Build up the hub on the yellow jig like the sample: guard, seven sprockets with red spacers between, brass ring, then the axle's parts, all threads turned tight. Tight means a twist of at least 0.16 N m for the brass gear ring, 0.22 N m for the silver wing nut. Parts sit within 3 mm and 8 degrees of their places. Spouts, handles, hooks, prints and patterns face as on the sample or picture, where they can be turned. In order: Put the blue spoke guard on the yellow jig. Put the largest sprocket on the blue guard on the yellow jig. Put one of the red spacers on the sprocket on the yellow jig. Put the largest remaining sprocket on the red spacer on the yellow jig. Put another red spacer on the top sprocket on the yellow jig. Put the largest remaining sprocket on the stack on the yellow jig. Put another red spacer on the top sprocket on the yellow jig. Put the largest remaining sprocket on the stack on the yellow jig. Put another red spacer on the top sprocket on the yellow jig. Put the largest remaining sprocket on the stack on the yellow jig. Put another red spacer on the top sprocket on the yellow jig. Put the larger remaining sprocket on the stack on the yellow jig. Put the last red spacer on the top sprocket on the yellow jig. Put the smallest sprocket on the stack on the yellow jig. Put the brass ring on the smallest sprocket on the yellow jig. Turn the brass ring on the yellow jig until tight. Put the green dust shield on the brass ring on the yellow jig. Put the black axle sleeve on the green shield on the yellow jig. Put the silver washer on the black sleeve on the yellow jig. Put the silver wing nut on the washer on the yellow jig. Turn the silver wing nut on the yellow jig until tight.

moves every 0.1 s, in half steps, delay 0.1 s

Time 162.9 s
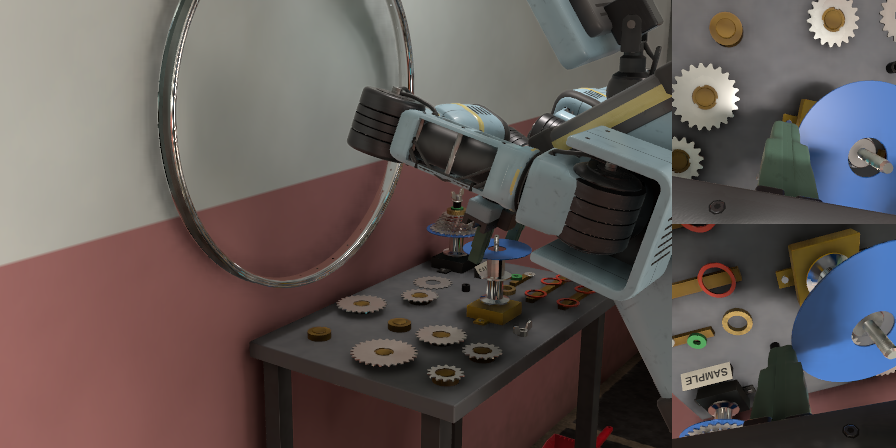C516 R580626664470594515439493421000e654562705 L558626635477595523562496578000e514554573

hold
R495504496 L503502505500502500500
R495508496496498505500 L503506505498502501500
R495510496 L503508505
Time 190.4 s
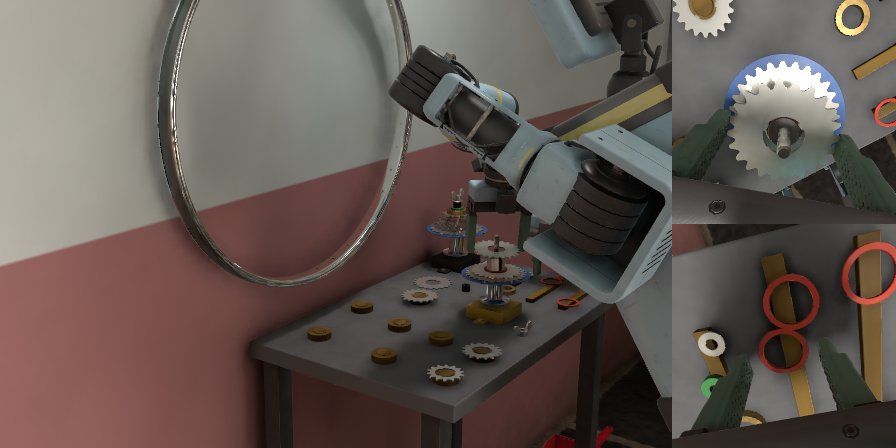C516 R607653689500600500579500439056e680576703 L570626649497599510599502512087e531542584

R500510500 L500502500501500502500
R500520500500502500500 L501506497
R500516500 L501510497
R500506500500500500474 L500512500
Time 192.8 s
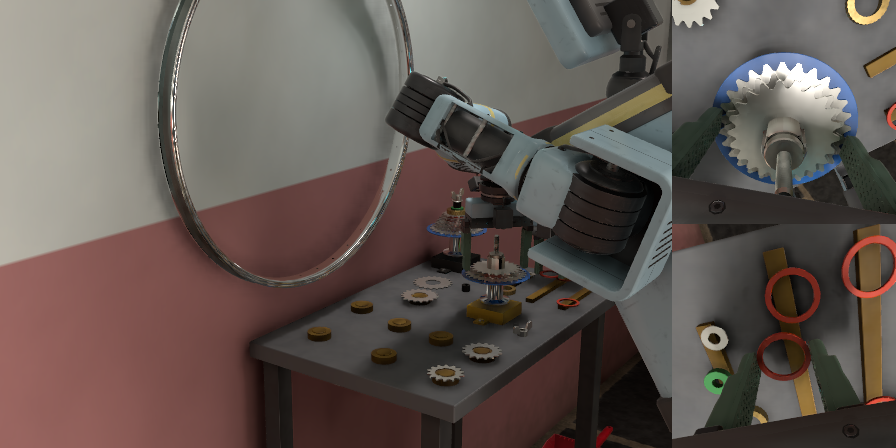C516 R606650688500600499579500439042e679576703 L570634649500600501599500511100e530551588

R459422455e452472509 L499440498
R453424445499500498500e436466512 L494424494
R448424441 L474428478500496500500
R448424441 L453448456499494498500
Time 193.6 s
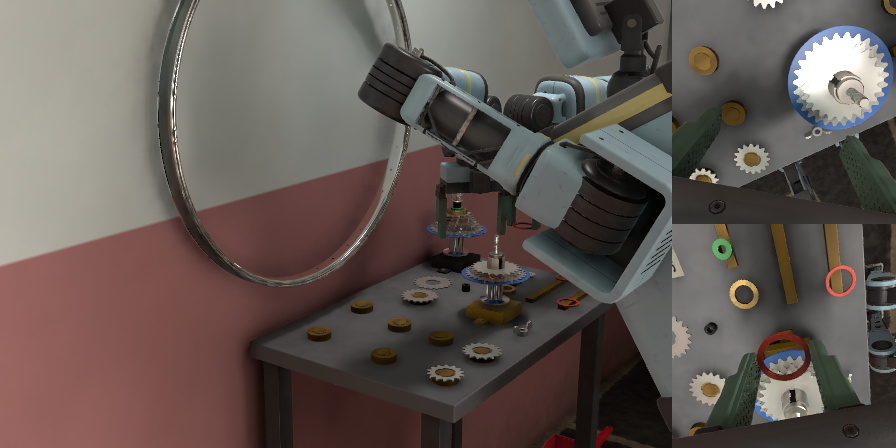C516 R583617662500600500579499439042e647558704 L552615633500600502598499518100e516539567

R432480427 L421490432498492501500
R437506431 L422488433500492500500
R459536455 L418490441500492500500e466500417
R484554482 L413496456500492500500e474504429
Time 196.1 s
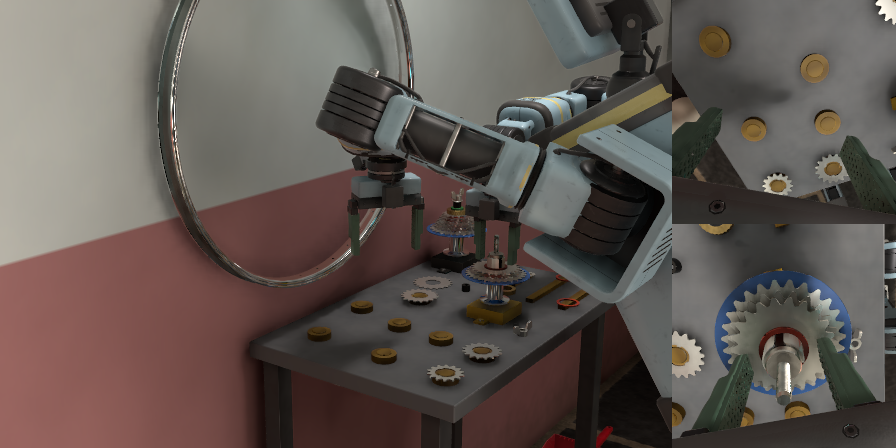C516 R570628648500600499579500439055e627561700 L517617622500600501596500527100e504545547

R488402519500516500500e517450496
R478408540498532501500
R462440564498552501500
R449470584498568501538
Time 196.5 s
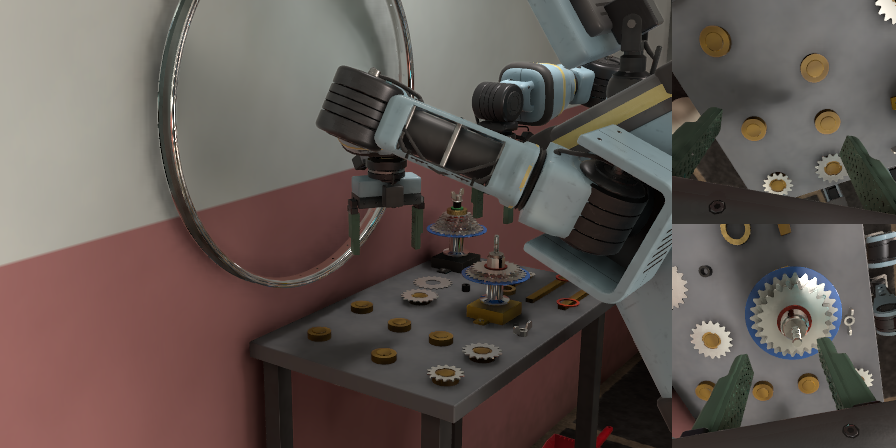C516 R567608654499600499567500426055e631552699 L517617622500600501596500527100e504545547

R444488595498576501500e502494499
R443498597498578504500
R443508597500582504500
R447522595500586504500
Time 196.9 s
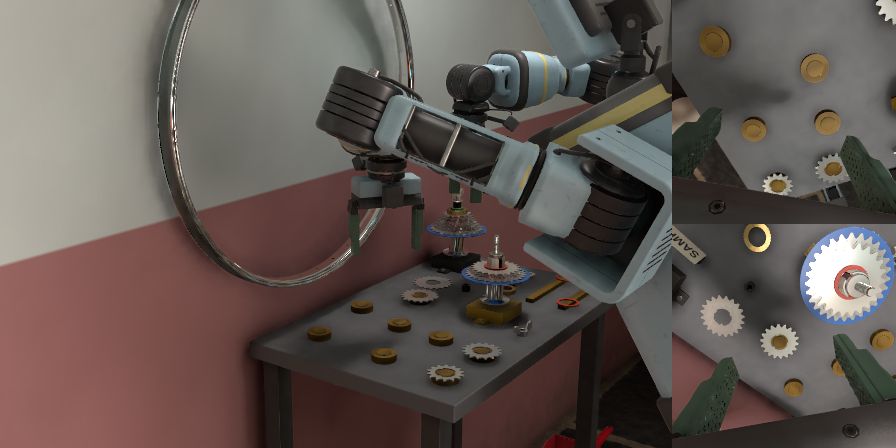C516 R555605675496600498517499401093e630553699 L517617622500600501596500527100e504545547

R454544581500588504500e482516497
R467570564503590505500e483524499
R482592542503588505500e485534502
R492608524502584503500e485540502
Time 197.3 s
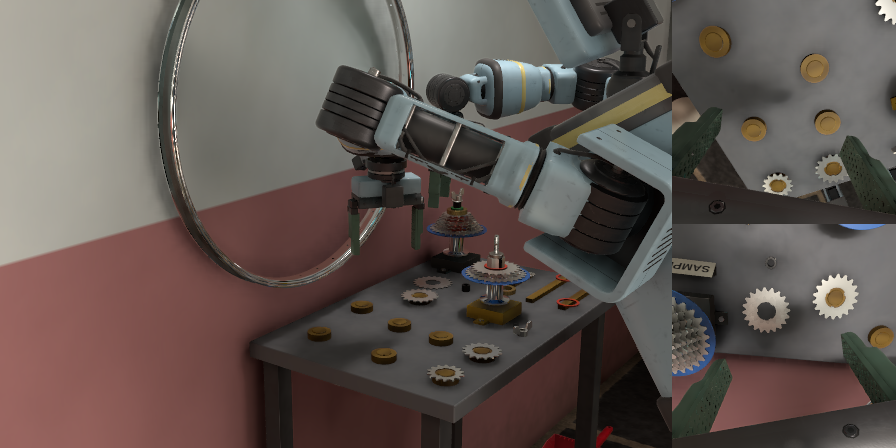C516 R547614690494600502460499408093e627556698 L517617622500600501596500527100e504545547

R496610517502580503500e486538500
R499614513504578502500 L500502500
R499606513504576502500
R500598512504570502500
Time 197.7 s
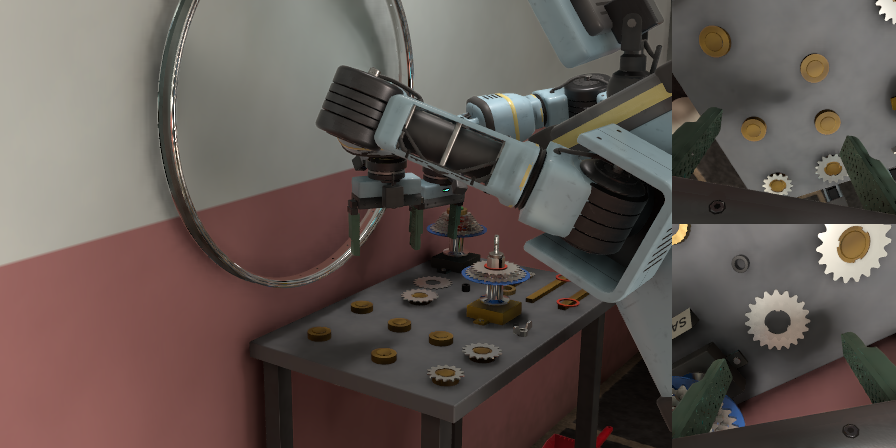C516 R546637694495600508414500448093e623565698 L517617622500600501596500527100e504544547

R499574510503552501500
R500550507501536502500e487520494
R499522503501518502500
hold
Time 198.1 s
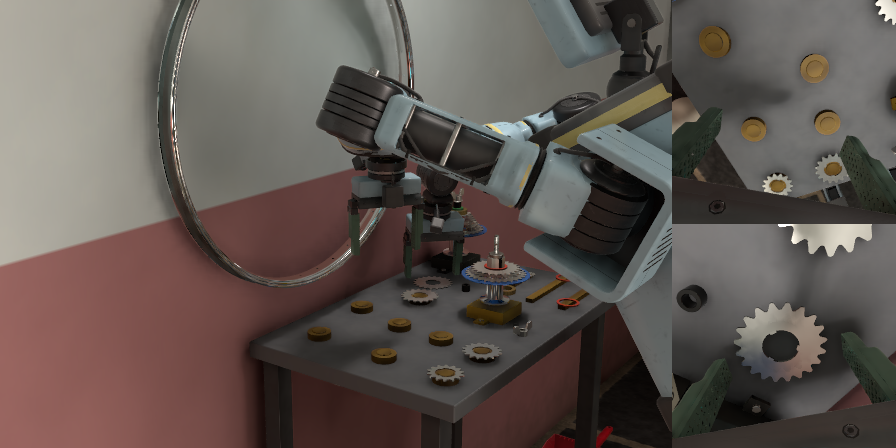C516 R546655697498599511401500488093e619573697 L517617622500600501596500527100e504545547

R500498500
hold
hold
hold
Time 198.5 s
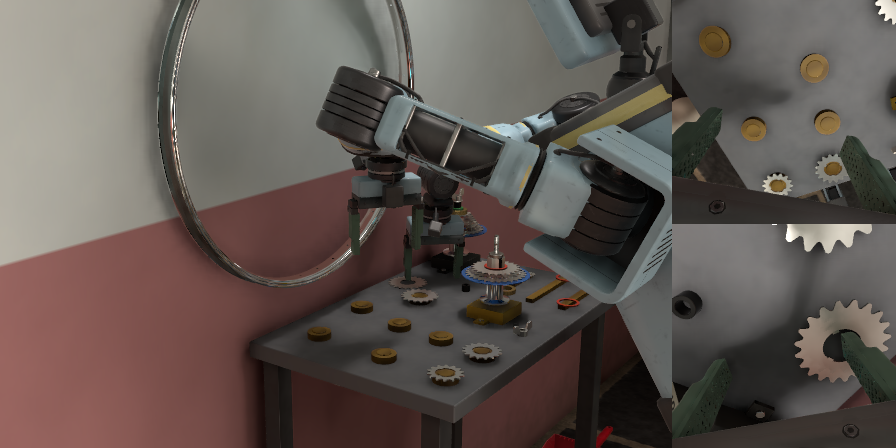C516 R546655697498599512401500489093e619573697 L517617622500600501596500527100e504545547

R496500500502488499500
R487500501503472501500
R478500502506452501500
R472500504507436503500
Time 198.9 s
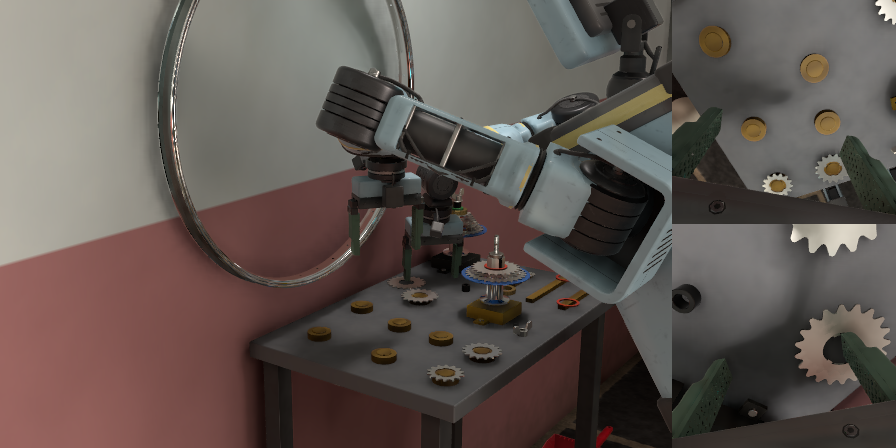C516 R544655697497599513403500475093e618574696 L517617622500600501596500527100e504545547

R467498504508426505500e496500498
R467498504509422506500e497500499
R468498501507424507500e500502500
R471500502507432507500
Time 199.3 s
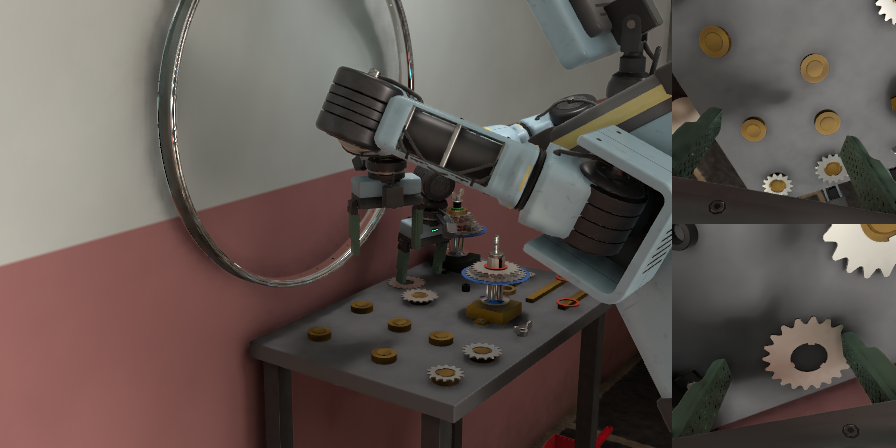C516 R537654698486598513431500428093e617574696 L517617622500600501596500527100e504545547

R478500502504448507500
R486502500502466503500
R493498500501482502500
hold
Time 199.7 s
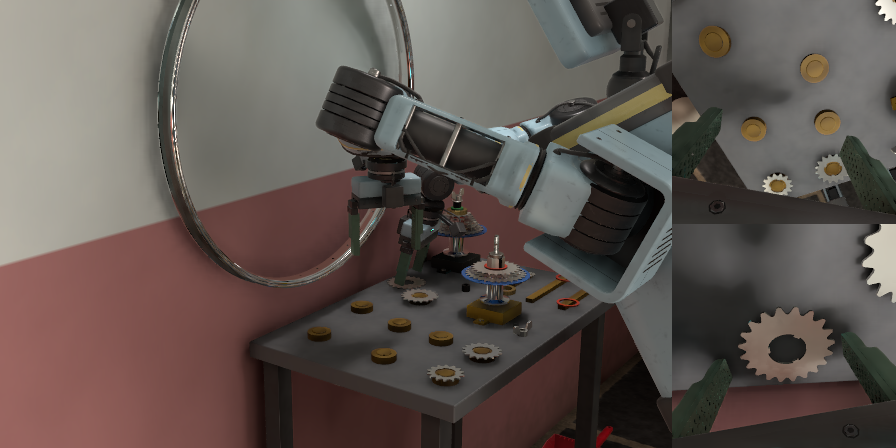C516 R533655698478597510458500409093e618576696 L517617622500600501596500527100e504545547

R500500500
hold
R498502501
R496510500
R493520500501502502500
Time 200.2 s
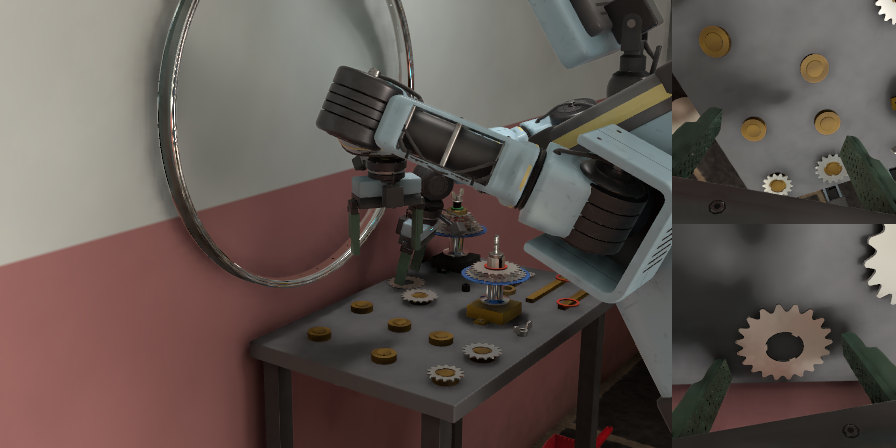C516 R533654698478597509460500408093e618576696 L517617622500600501596500527100e504545547

R494518502
hold
hold
R498504501500500500474
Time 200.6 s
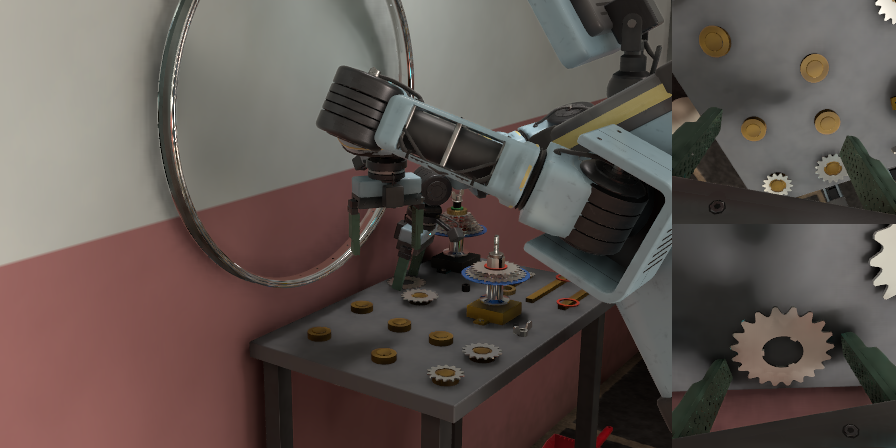C516 R532657698478597510459500409093e616578695 L517617622500600501596500527100e504544547

hold
hold
hold
hold
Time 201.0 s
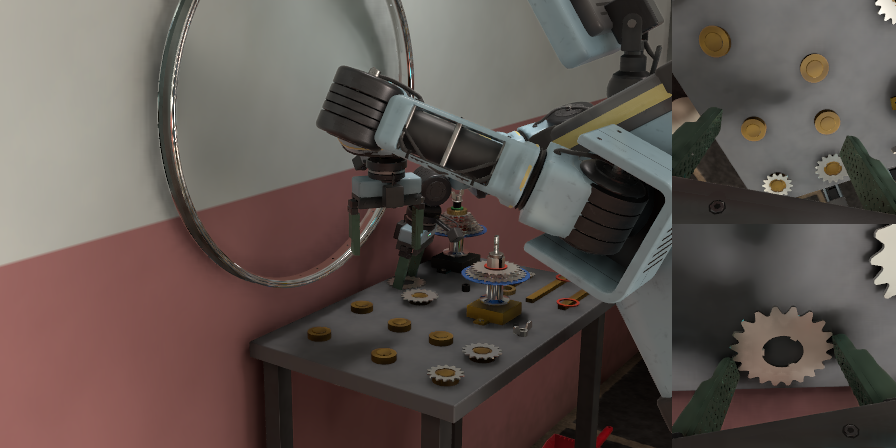C516 R532657698478597511459501409079e616578695 L517617622500600501596500527100e504545547

hold
R502500499
R505484497
R508464495
R515440490e514462510
R522426482501500497500e521452510
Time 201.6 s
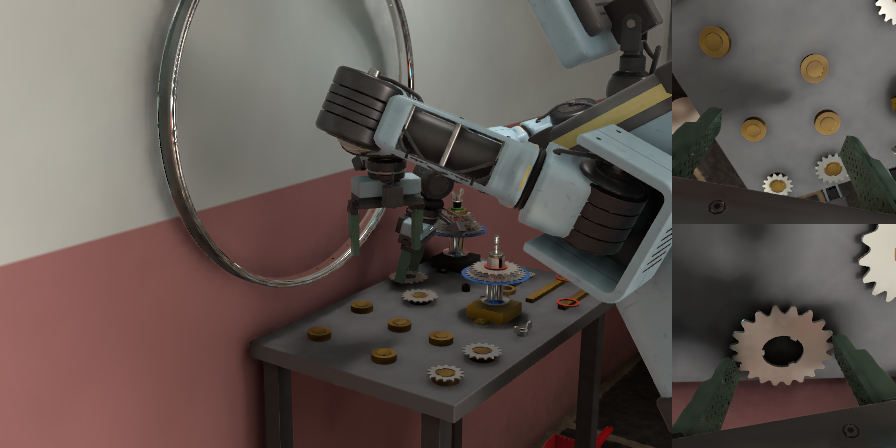C516 R534650697478597510459500409079e619573697 L517617622500600501596500527100e504545547

R525416472e525450510
R530416462498500497500e526446507
R535416454498500497500
R539416447500500496500
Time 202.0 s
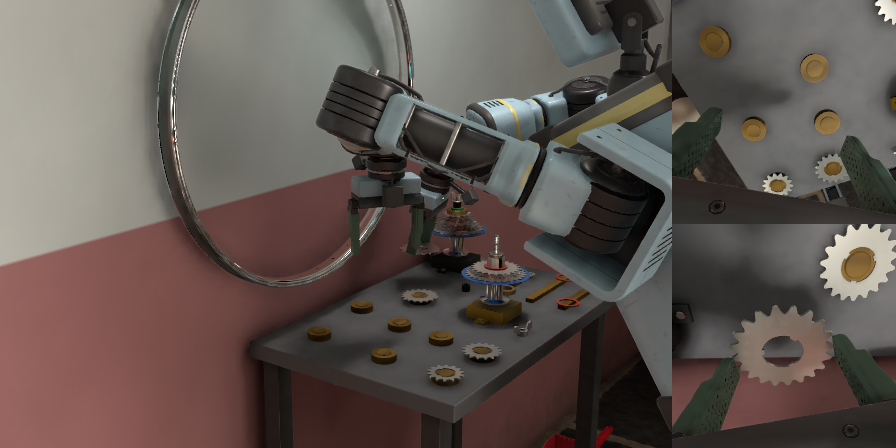C516 R540632689479597510459501409079e625562699 L517617622500600501596500527100e504544547

R543420437498500494500
R547426432498500494500
R554440425498500494500e518458495
R560454419500500496500e517458494
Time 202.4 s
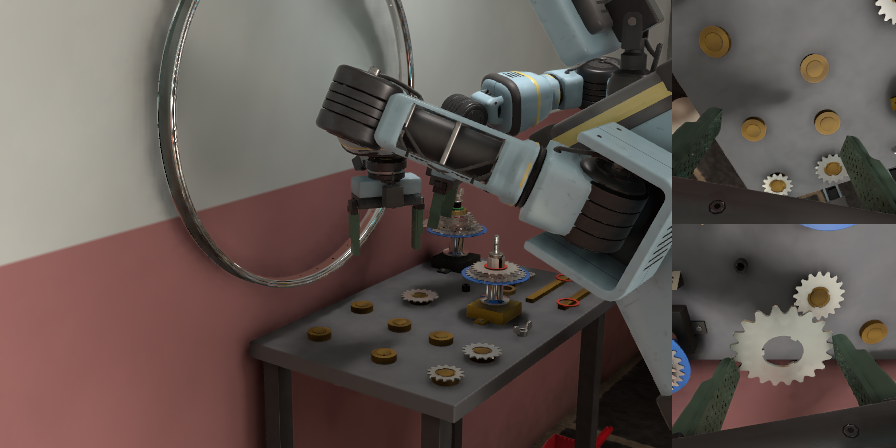C516 R550616675483598510459502409079e630553699 L517617622500600501596500527100e504544547

R566472413498500494500e513468494
R566486411498500494500e506474494
R567502412498500494500e498482494
R559512422e491492494
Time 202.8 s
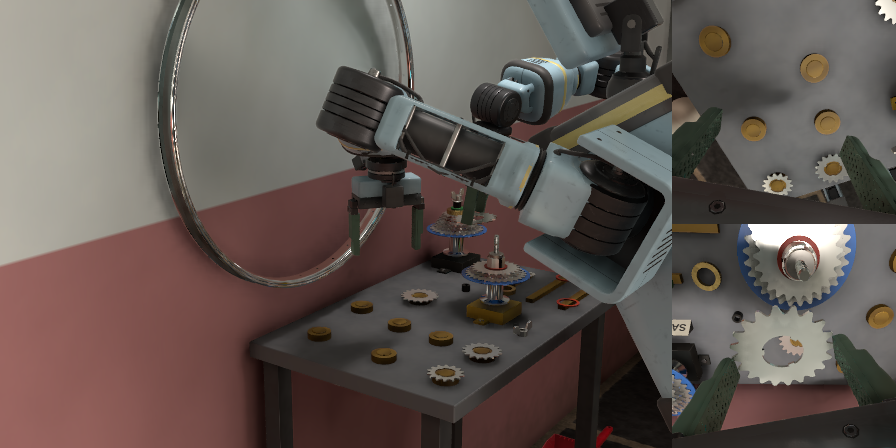C516 R562613658486598510459503409079e632548698 L517617622500600501596500527100e504545547

R538536448498500497500e486504497
R516554476
R504554495
R500544500
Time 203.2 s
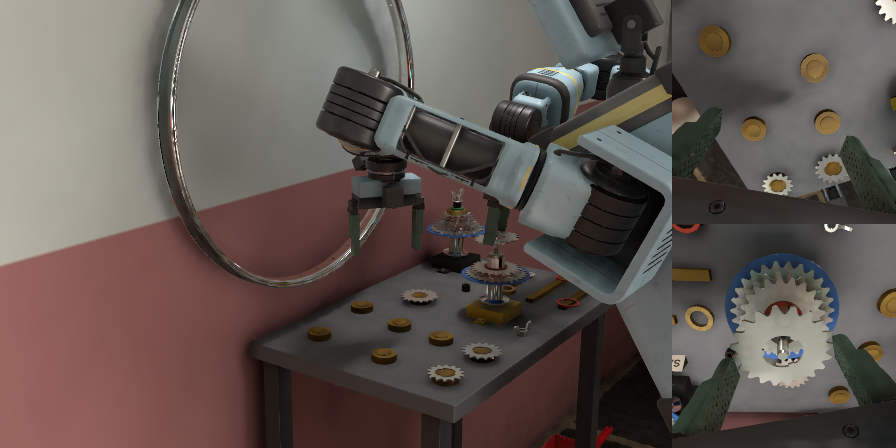C516 R569621649488599509459503409079e629548697 L517617622500600501596500527100e504545547

R500524500
hold
hold
hold
R497500499501500502500
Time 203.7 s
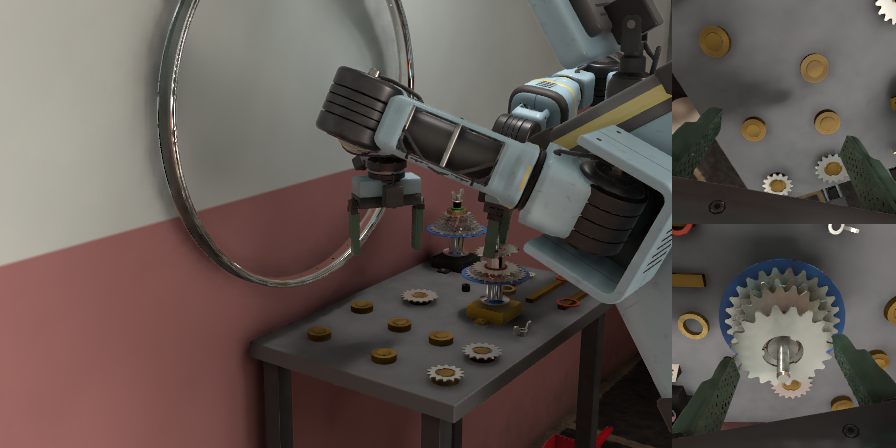C516 R569625649487599509459503409079e628552698 L517617622500600501596500527100e504545547

R497504499502500503500
R499508498
R500510500
R498510501
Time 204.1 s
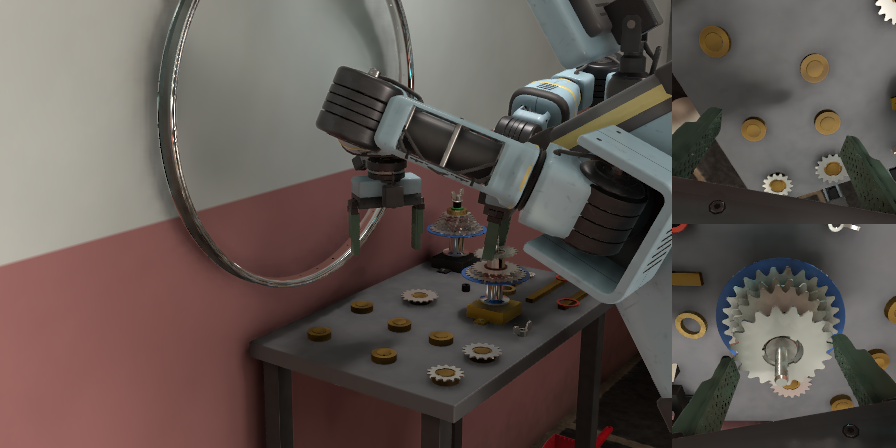C516 R569626649486599510459503409079e627552698 L517617622500600501596500527100e504545547

R500508500
R503504501
R504502500
R504500500
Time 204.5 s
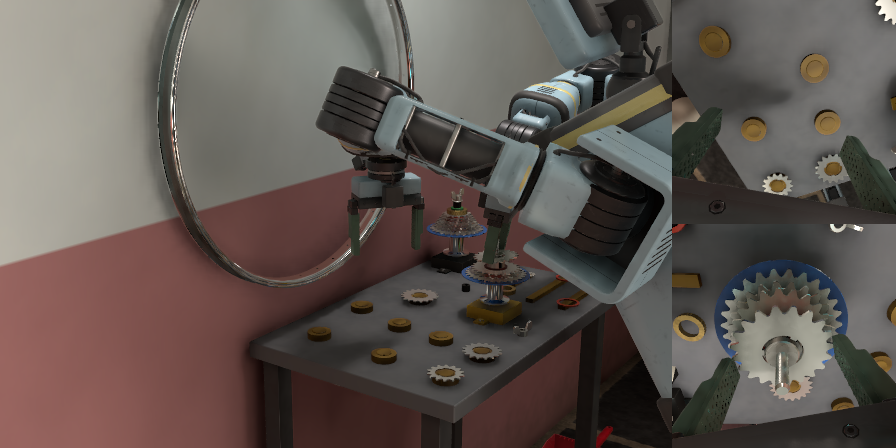C516 R569628649486599510459503409079e627553698 L517617622500600501596500527100e504545547

R504502500
R504504500500500504500
R502504499502500511500
R502504499
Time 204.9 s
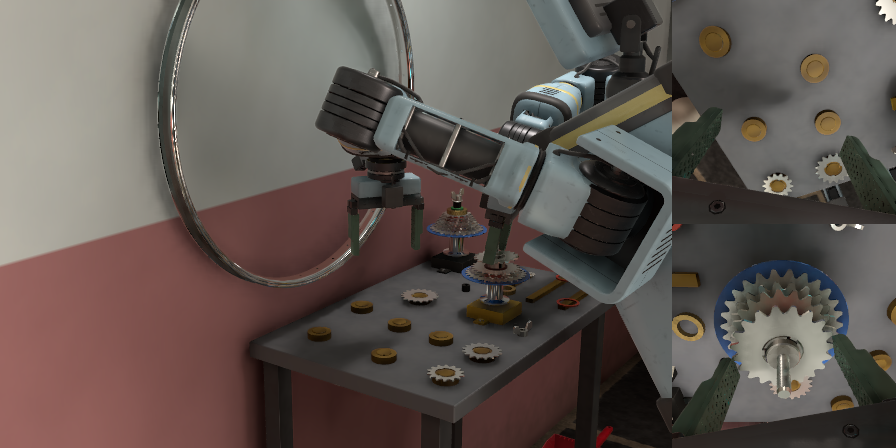C516 R569628649481598511459502409079e628554698 L517617622500600501596500527100e504545547

R502502499499500503500
hold
hold
R502508499501498502500
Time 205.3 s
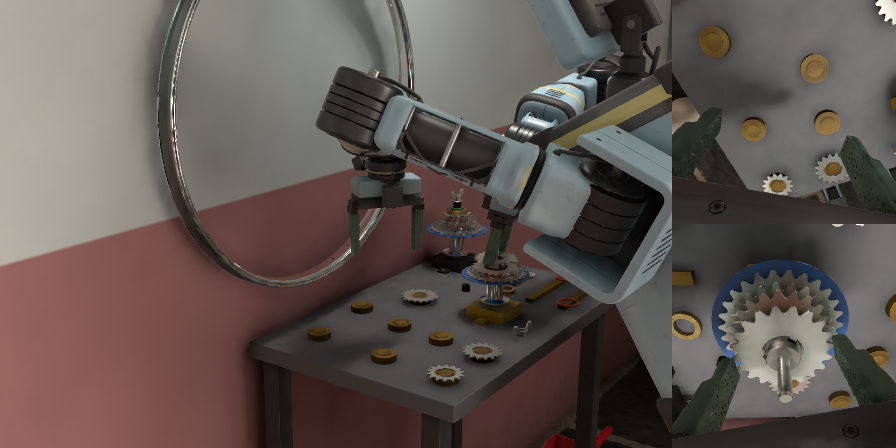C516 R569629649480597511459502409079e629554699 L517617622500600501596500527100e504545547

R502514499500498504500
R502514499
R500512500498500501513
R500508500
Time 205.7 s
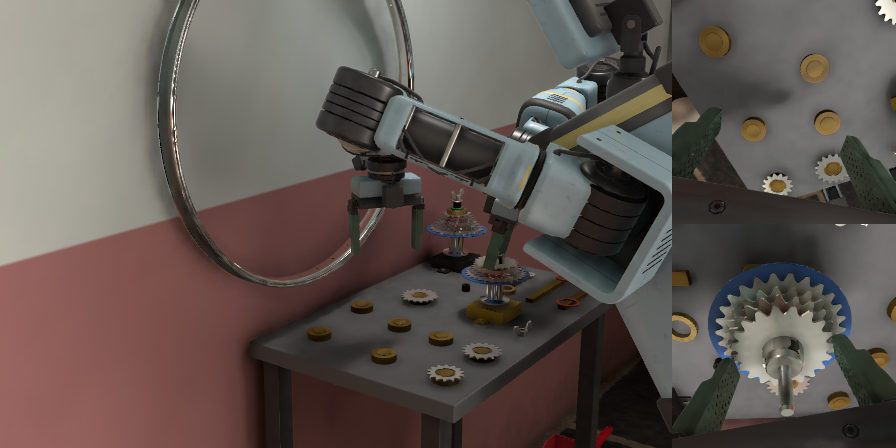C516 R569632649477597511460501408085e629556699 L517617622500600501596500527100e504545547

hold
hold
R499498498
R500484500e502482496
R500464500
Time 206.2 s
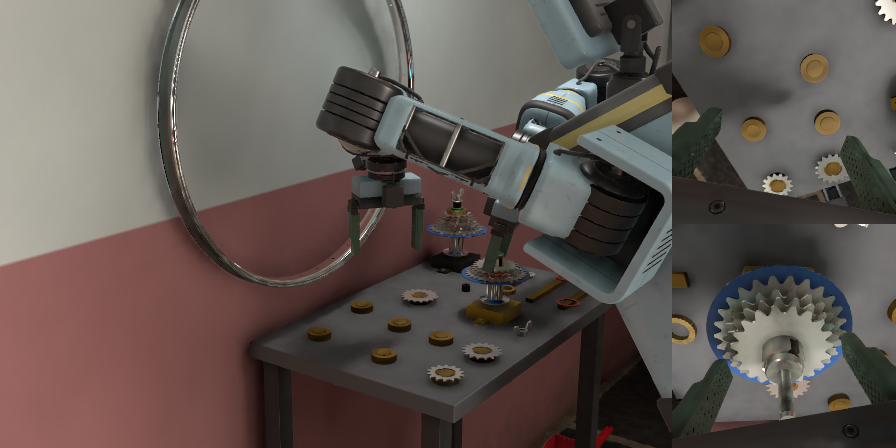C516 R569631649477597510460501408092e629555699 L517617622500600501596500527100e504545547

R504438502
R512426511502500499500
R533438533501500497500
R554462556498498494500
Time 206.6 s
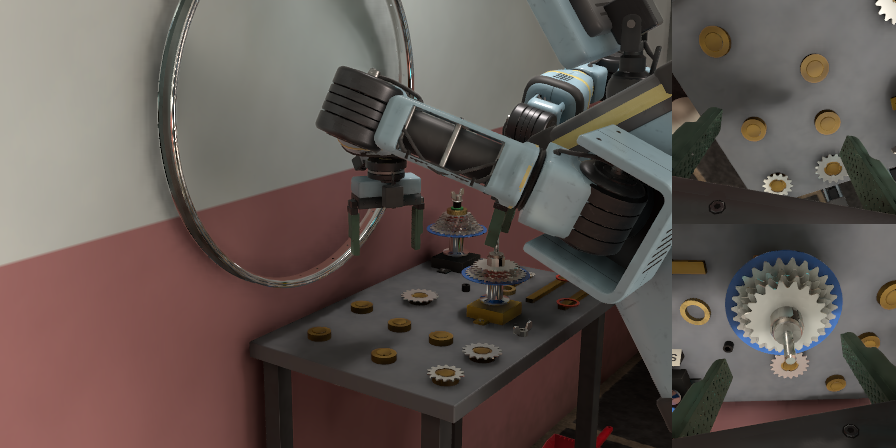C516 R571618651477597511460501408092e634549699 L517617622500600501596500527100e504545547

R568482570496496493500e613512521
R574494576497496492463e619522517
R574500576498496494500e619530508
R573502574498496494500
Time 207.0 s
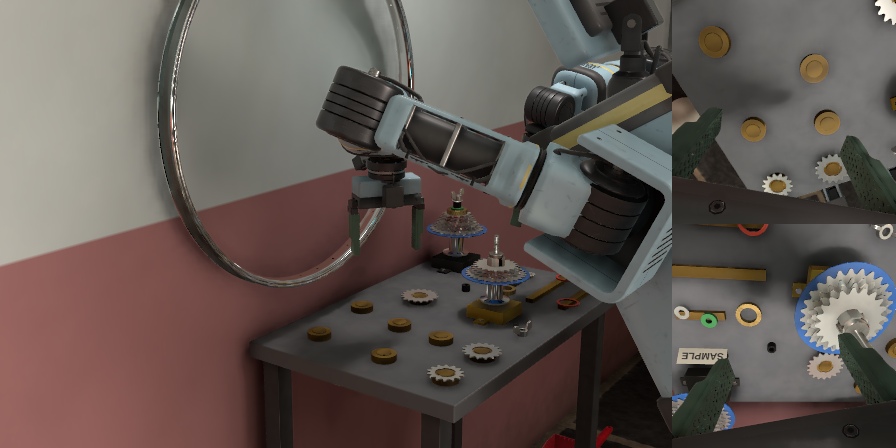C516 R586615666482598508463501407081e656551703 L517617622500600501596500527100e504545547

R574502576497496492500
R574504576499496491500
R573514574499496491500
R570528569499496491500
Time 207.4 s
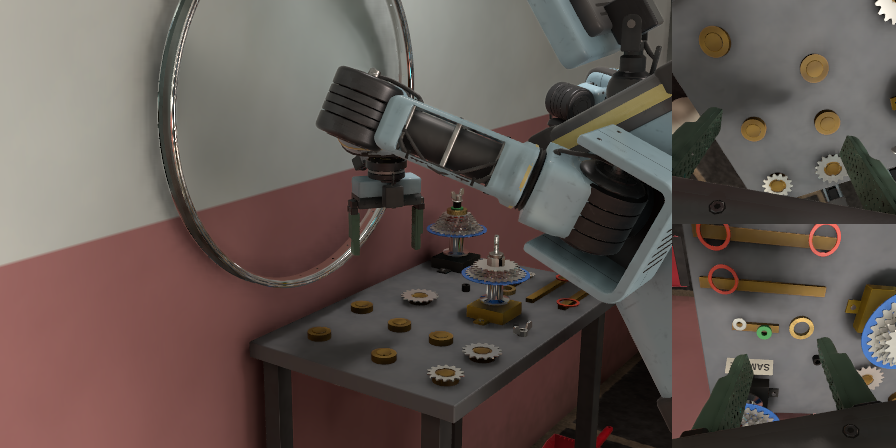C516 R604616683487599505466500406055e685563700 L517617622500600501596500527100e504545547

R559552560498494489500
R547574548498494489500
R531590530498496489500
R517598515499496491500
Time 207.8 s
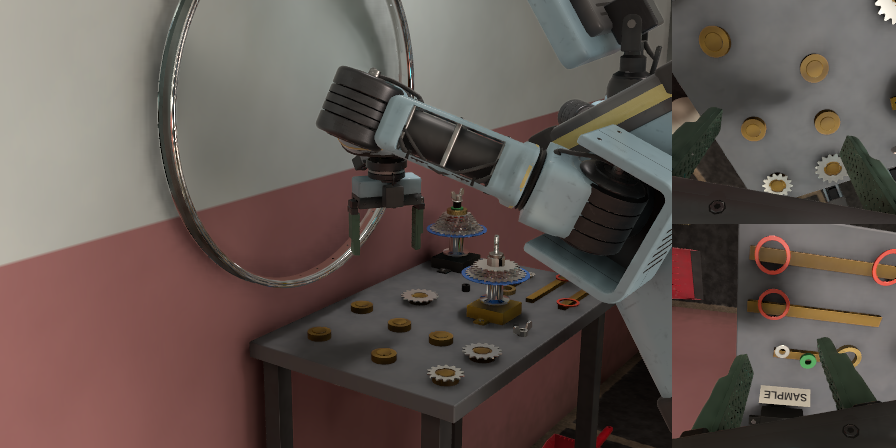C516 R615631694495600502470501405055e694571697 L517617622500600501596500527100e504545547

R506598506498496494500e481508512
R503590501498496494500e473502513
R502566499500498496500
R502544499
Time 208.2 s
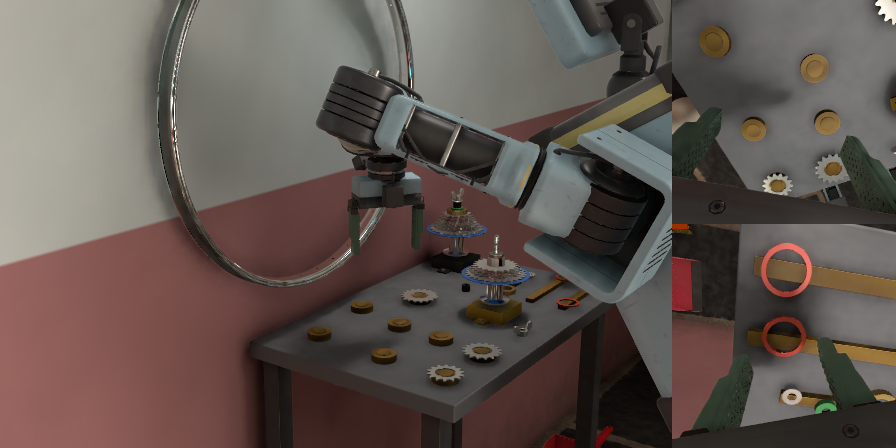C516 R616648694499600501473501404055e691572699 L517617622500600501596500527100e504544547

R500520500500500500500
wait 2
R500500500
hold
R500506500 L503504508500498500485
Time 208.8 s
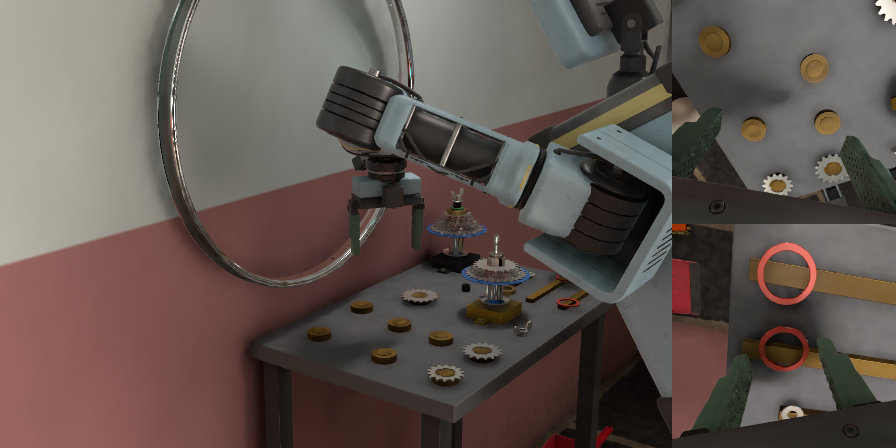C516 R616652694500600501473501404055e689573700 L517617622500600501596500527100e504544547

R500516500499500498500 L507514519500496500500
R500518500 L516528537500494500500
R500512500 L524542556500490500500
R500504500500500500474 L528550570500488500500e525528577
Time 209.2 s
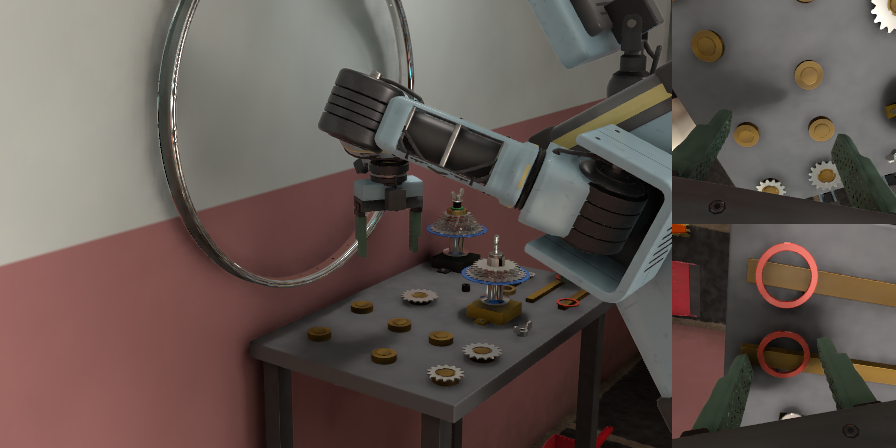C516 R616655694501600501473501404055e687573700 L519622628500600501595500530085e506548556

R500502500 L532556577500486500500e531532580
L533558578503484501500e535540582
R499500506501500502500 L533558581503484501500e540544579
R498492504 L533560581500486500500e549550580
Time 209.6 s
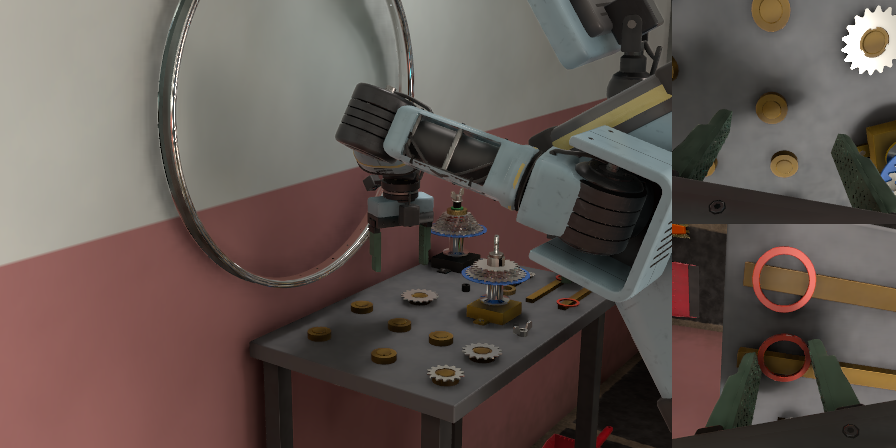C516 R616656694501600500473501404041e687573700 L525632642500600501592500540085e511554569

R498474504 L533558581500486500500
R500452500 L530556578503486501500
R502434499 L529552572503486501500
R500422500 L524544560503488501500
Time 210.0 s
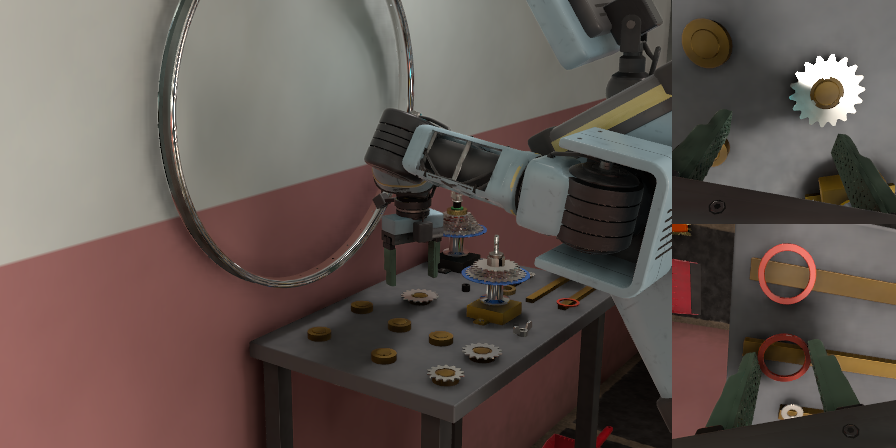C516 R616650694500600501473501404041e690573699 L532645659500600501587499549085e523566586

R500418500 L518530543
R500414500 L509516525501496502500
R500406500
R489408490 L499502503
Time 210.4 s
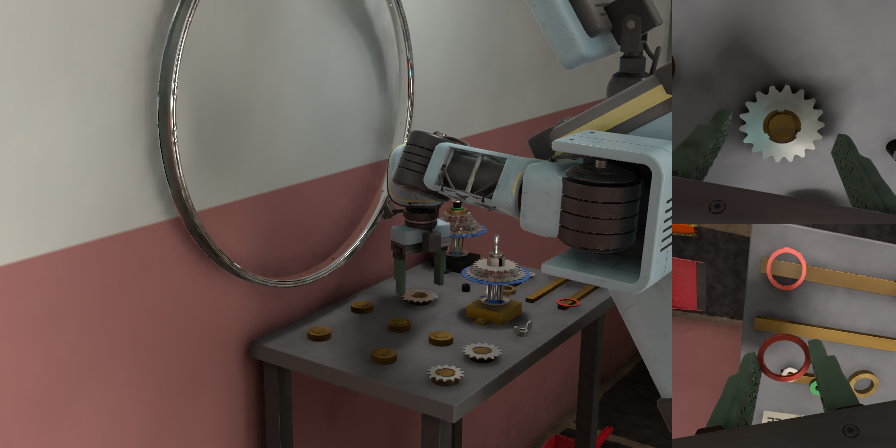C516 R616632694500600501473501404041e693571698 L537652669500600501584499555085e533574594

R470418472
R450438451
R435466435e420452523
R426488424
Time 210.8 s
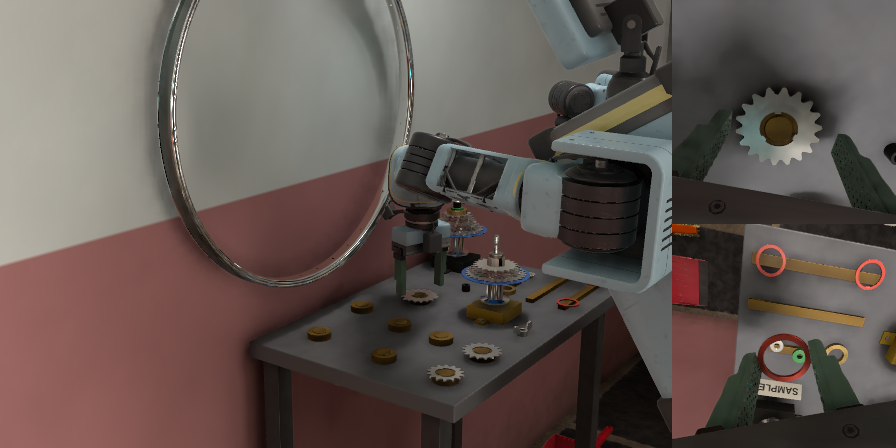C516 R610615689500600501473501404041e686565700 L537652669500600501583499555085e533575594

R425498422
R425502422
R423500423e388464500
R422500422e385464490
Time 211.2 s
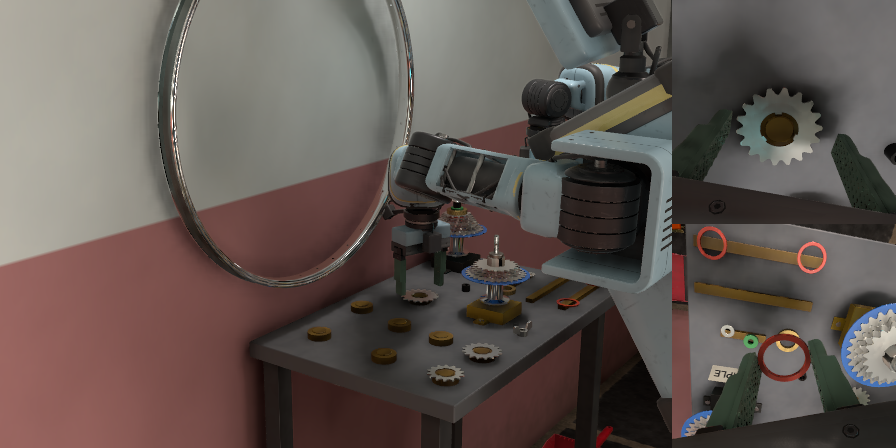C516 R592613670500600501473501404041e657554704 L537652669500600501584499555085e533575594

R423500423e387470482
R427504426
R431510428498500501500
R446524444
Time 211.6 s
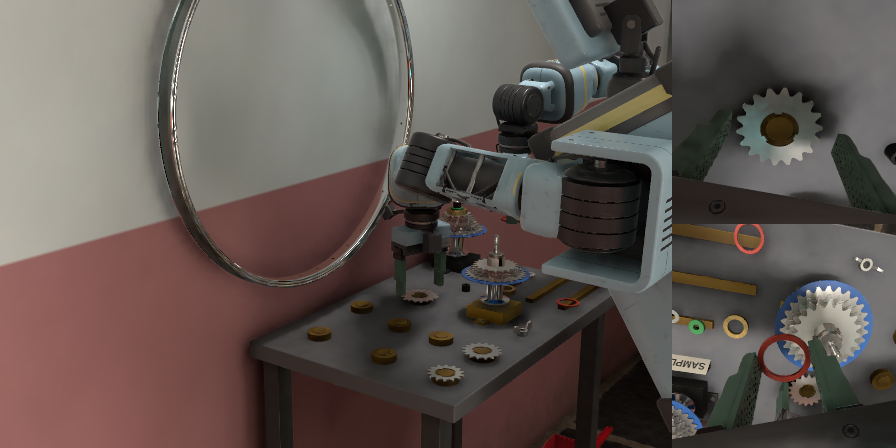C516 R577614656500600501473501404041e639549700 L537652669500600501584499555085e533575594

R473546472
R493556493 L500500500
R500548500e492520503
R501530502e496510500
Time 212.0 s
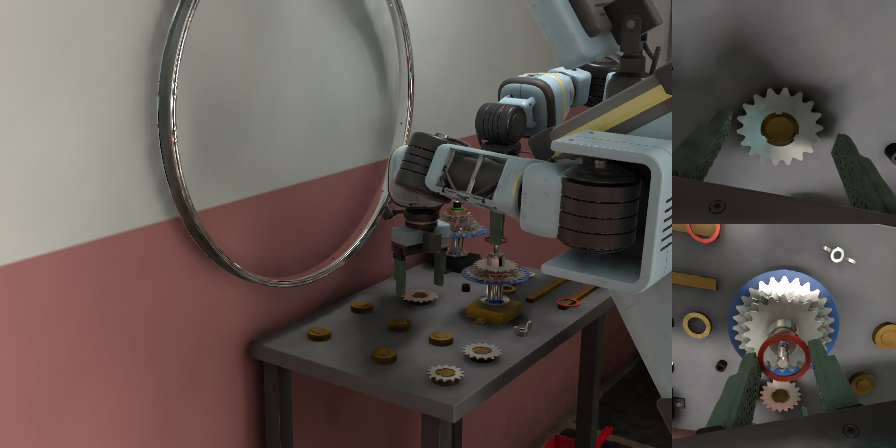C516 R570623648500600501473501404041e626554698 L537652669500600501584499555085e533575594

R500512500e497504499
hold
hold
R503508501 L498512497499500498500
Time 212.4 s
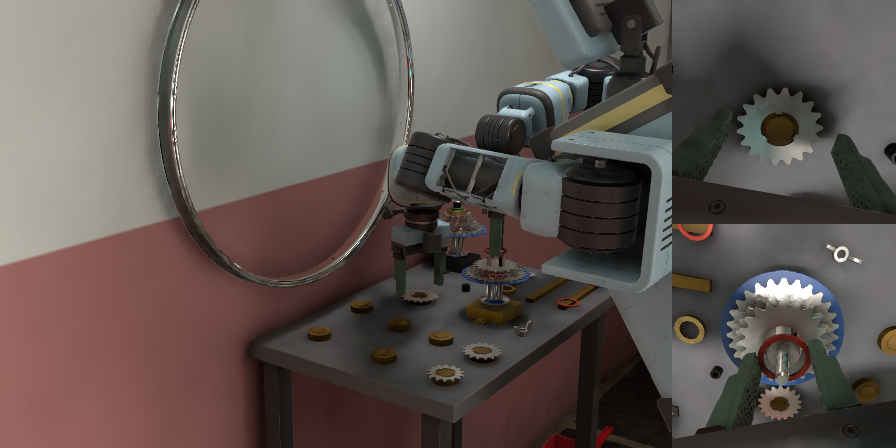C516 R570626648500600501473501404041e626554698 L536652669500600502584499555085e533575594

R503514501 L498524494497498499500
R502518499 L500520496497498499500
R500518500 L500508500500500500474
R500520500
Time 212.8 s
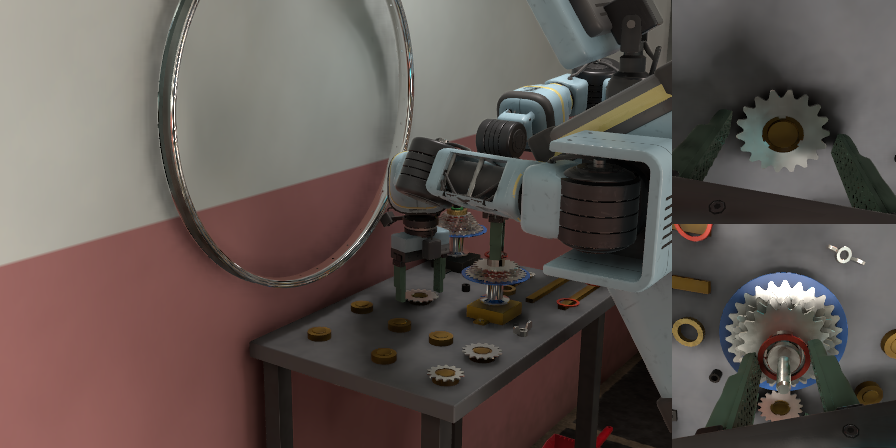C516 R570629648500600501473501404041e626556698 L536656668500600500583500556085e534577594

R500520500500500500514
R500512500
hold
hold
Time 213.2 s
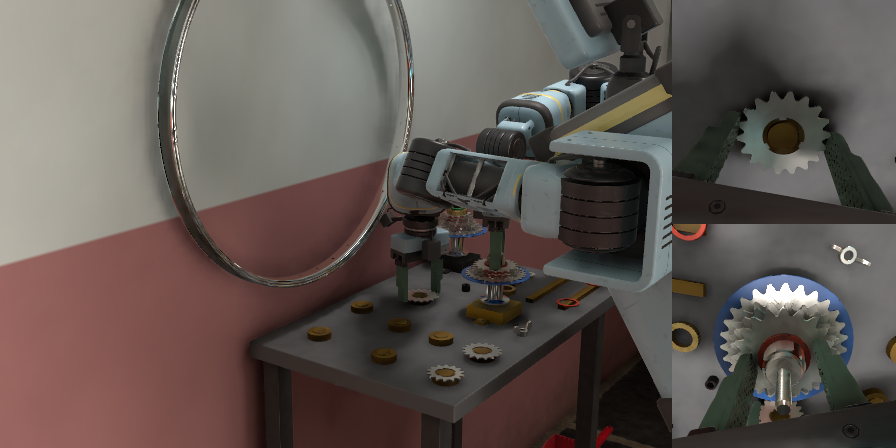C516 R570632648500600501473501404055e625558698 L536656668500600501583499555072e534577594

R500498500 L500498500
R500484500 L502482499
R500462500 L502462499499498498500
R500434500e515462498 L502440496499496498500
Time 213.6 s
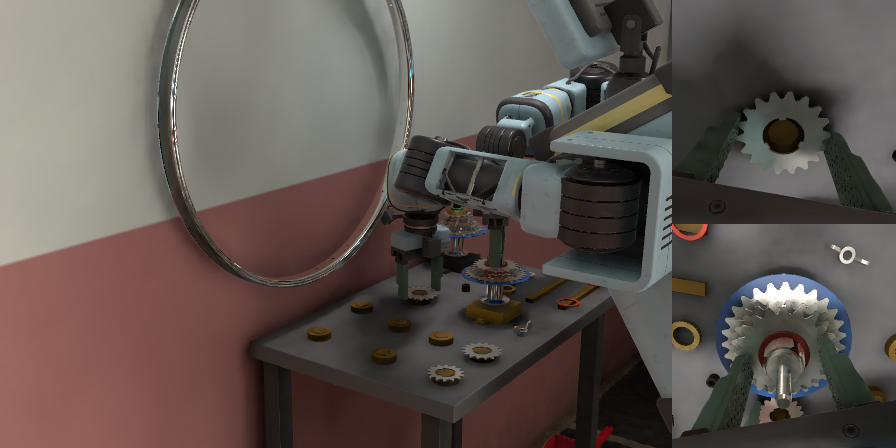C516 R570630648500600501473501404055e625557698 L536653668500600501583499556072e533576594

R504414502e521454496 L505424497499494498500
R517408513e539456501 L508412495499490498500
R537414524e556464507 L514406491499484498500
R561438540e582482517 L520402487498478497500
